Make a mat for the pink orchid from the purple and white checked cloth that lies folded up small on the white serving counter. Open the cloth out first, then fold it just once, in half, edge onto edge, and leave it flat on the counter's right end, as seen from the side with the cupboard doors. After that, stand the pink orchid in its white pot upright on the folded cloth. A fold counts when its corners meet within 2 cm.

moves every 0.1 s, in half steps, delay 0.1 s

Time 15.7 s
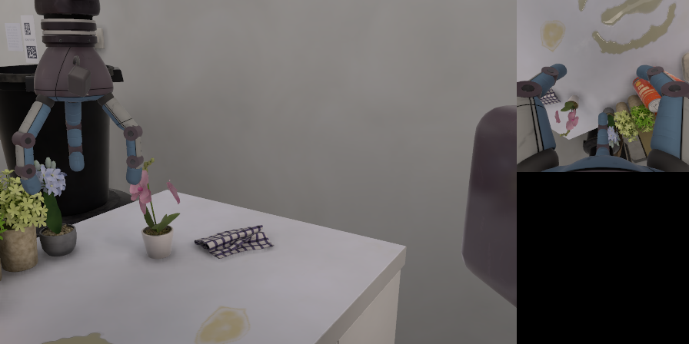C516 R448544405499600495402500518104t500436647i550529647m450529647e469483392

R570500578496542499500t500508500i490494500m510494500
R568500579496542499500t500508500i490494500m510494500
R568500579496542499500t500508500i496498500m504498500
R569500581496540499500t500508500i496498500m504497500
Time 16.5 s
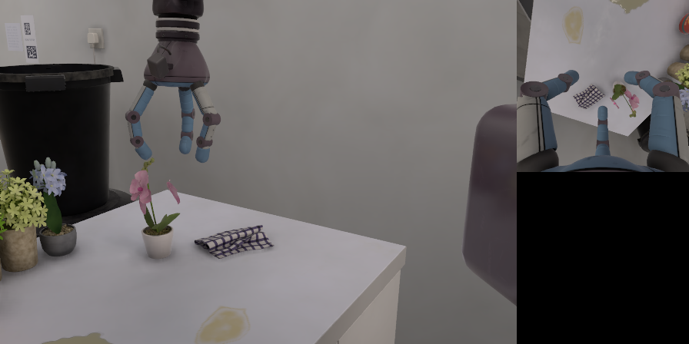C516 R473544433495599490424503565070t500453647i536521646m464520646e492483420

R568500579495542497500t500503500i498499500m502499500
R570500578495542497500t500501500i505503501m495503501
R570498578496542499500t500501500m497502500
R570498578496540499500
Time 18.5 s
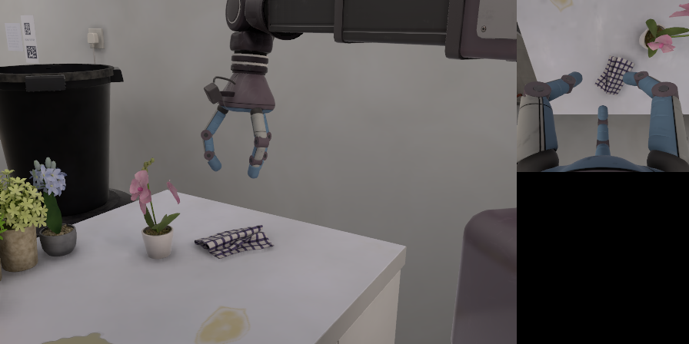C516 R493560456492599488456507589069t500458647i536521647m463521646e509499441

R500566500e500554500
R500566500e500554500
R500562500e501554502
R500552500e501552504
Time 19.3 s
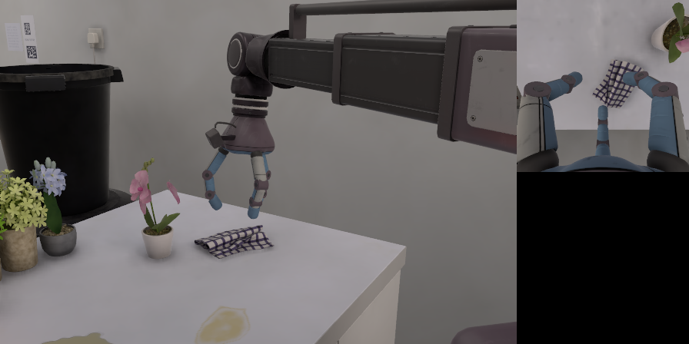C516 R493574455491599488455507589069t500458647i536521647m463521646e510513441

hold
hold
hold
hold
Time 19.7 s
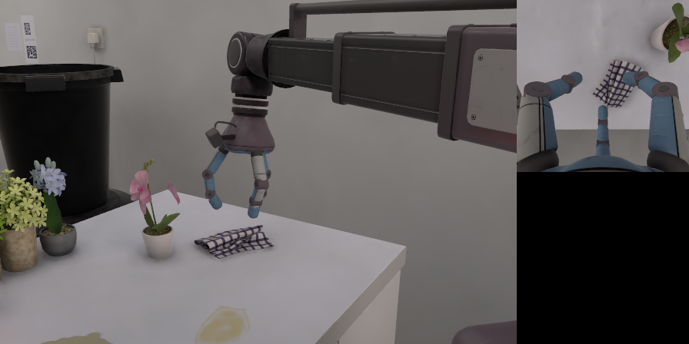C516 R493574455492599488455507589069t500458647i536521647m463521646e510513441

hold
R515502487504500486500
R526502477506498475500
R524502477506498475500
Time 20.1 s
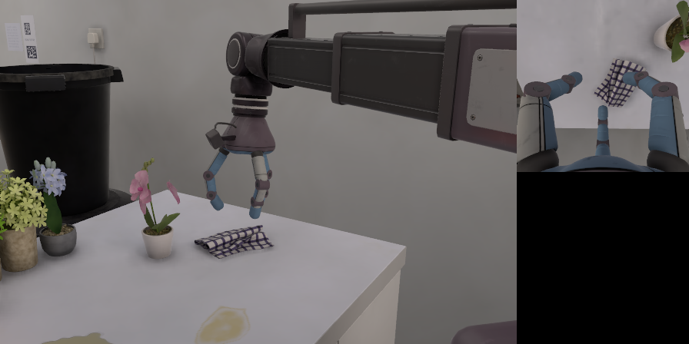C516 R495574454498599489456509589069t500458647i536521647m463521646e508513438

hold
R504500499
hold
hold
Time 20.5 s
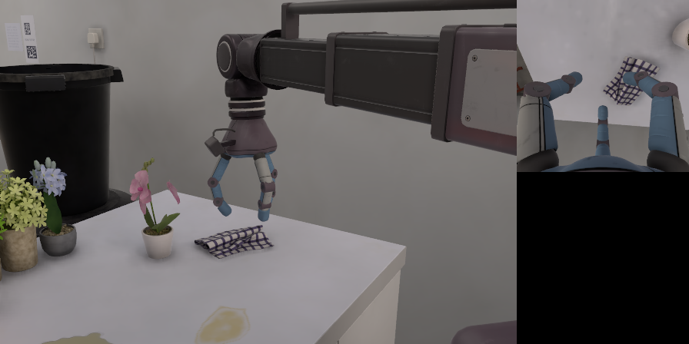C516 R497574452504599491456510589069t500458647i536521647m463521646e507513436

hold
R500510500e500510500
R500526500e500526500
R500546500e499542498
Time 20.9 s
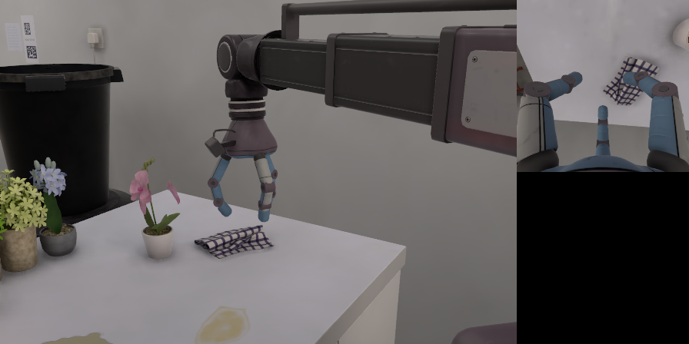C516 R497576452504599491456510589069t500458647i536521647m463521646e507515436

R500560500e499552498
R500566500e501554497
R500568500e501554497
R500562500e500554500
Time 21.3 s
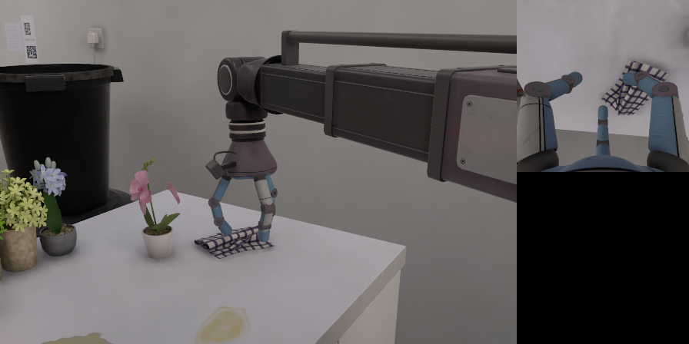C516 R497586452504600491456510589069t500458647i536521647m463521646e507525436

R500552500e499552503
hold
hold
hold
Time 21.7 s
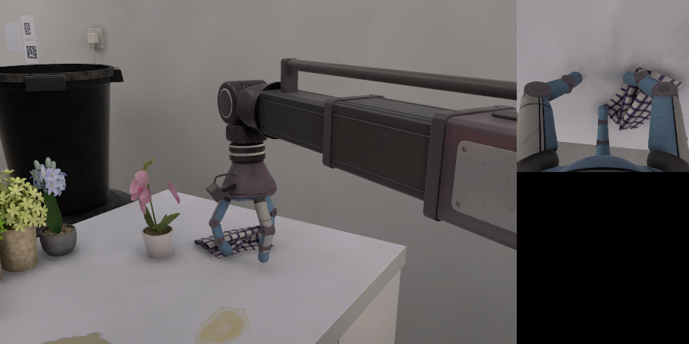C516 R497592452504599491456510589069t500458647i536521647m463521646e507531436

hold
hold
hold
R497500509
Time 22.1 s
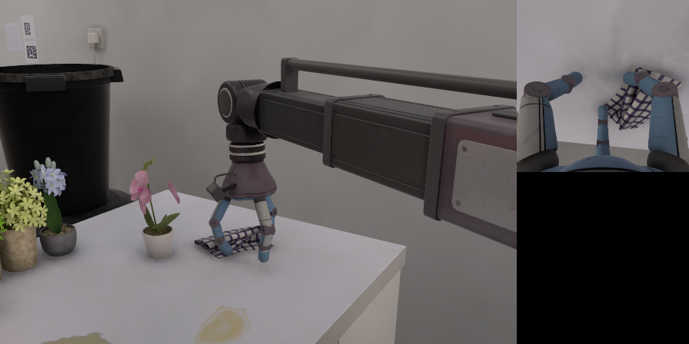C516 R497592452504599491456510589069t500458647i536521647m463521646e507531436

R492500515
R492500515
hold
hold
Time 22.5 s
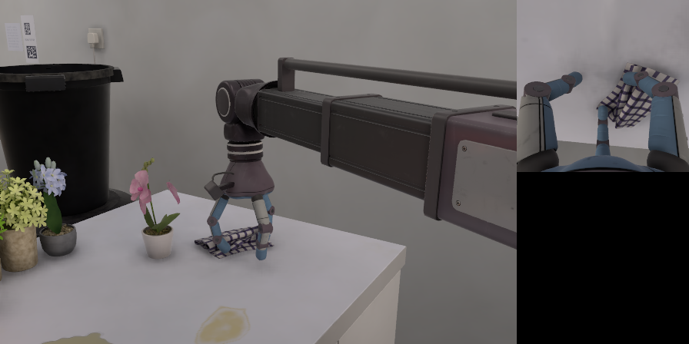C516 R496592454504599491456510589069t500458647i536521647m463521646e505531438

hold
R500502500
R500508500
R500510500
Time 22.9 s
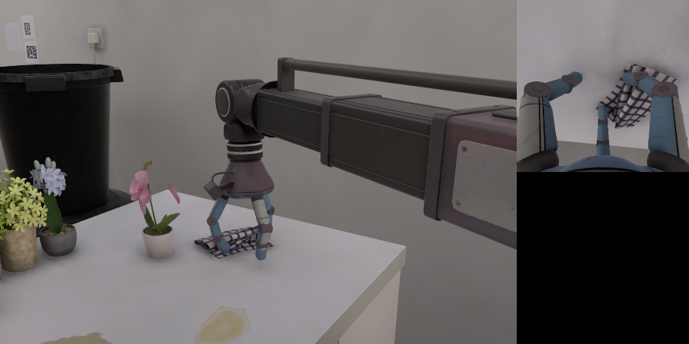C516 R496593454504599491456510589069t500458647i536521647m463521646e505531438

hold
hold
Ri501501501
Rm500500501
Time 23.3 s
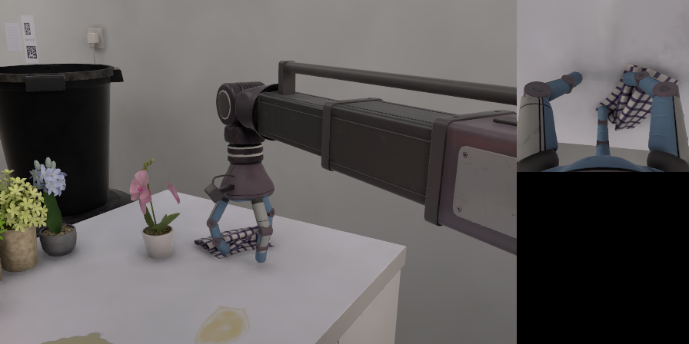C516 R496593454504600491456509589068t500458647i536520646m463521646e506532438

hold
Ri502501501
R504502499i502502502
R511502494m500501501
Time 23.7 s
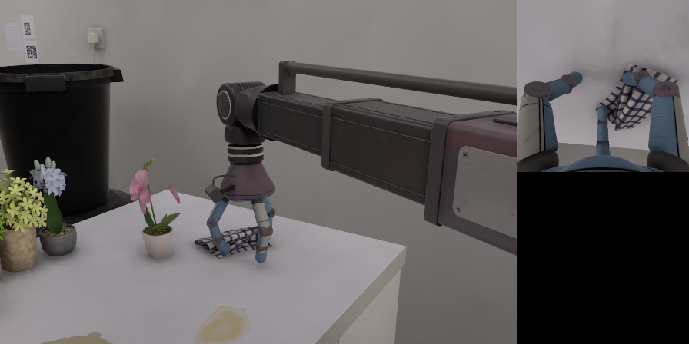C516 R496593454503600492456509589069t500458647i536521646m463521646e506532438

R523502486499498498500
R541502476497490497500
R555502469497482497500
R564502464496476495500i497493502m497498502
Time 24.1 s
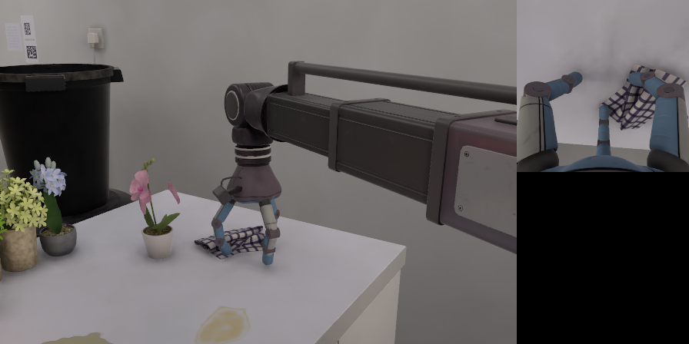C516 R501594451502600492451508587074t500458647i541529646m466523646e511532434

R566502464498472494500i495490502
R568502463498472492500i494488501m495497502
R568502463498472492500i493486501m494497501
R568502463497472491500i492485501m493497501
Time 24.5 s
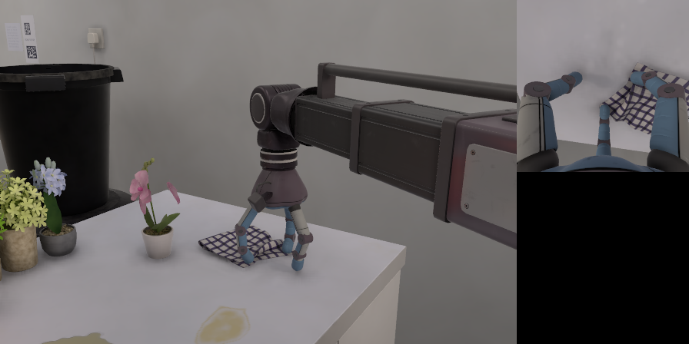C516 R511594445503600494437506578073t500458647i541528646m466523646e521532427

R568502463495474491500i491485500m493497501
R571502466495478491500i492485500m493496501
R574502469498484492500i493485500
R577500471498486492500i495488501m494496502
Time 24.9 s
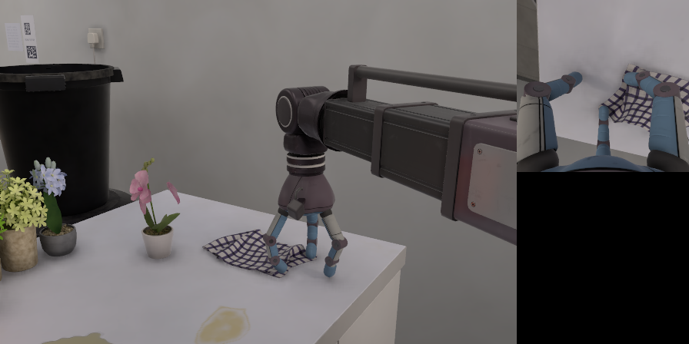C516 R522594440504600495427506568068t500458647i535519646m464523646e530533420

R579500470496488493500
R577500472496488493500i498494502m495496502
R577500471496490493500i500497502m495495502
R577500471496490495500i502499502
